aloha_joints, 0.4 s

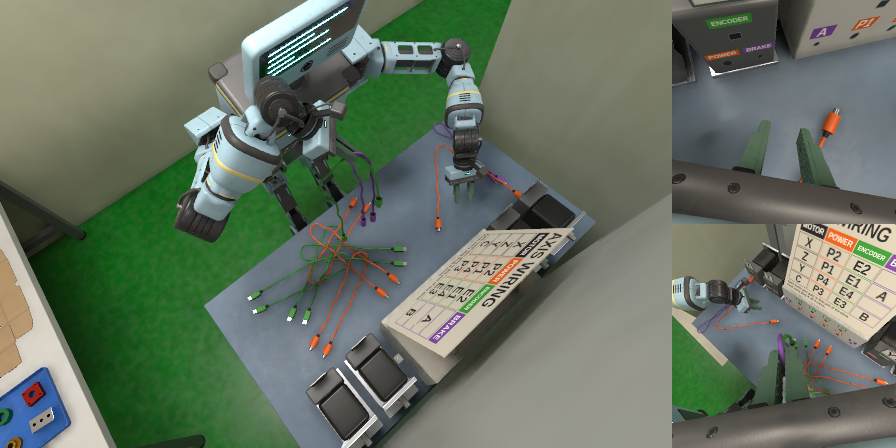R joints 139 31 -57 97 105 -96 27, 434 -80 546, 40 47 -79, 77 -64 0, 6. L joints 98 61 -85 105 71 -55 20, 567 285 91, 44 -24 -86, -48 -88 0, 31. Torso joints 440. Base. Camera 807 -381 1198, -37 23 -90, 64 76 -7
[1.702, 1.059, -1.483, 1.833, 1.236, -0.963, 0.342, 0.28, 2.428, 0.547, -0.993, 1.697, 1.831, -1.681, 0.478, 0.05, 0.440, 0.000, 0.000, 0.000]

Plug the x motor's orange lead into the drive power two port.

[1.641, 0.944, -1.495, 1.877, 1.151, -0.946, 0.356, 0.28, 2.430, 0.546, -0.993, 1.696, 1.831, -1.681, 0.482, 0.00, 0.440, 0.000, 0.000, 0.000]
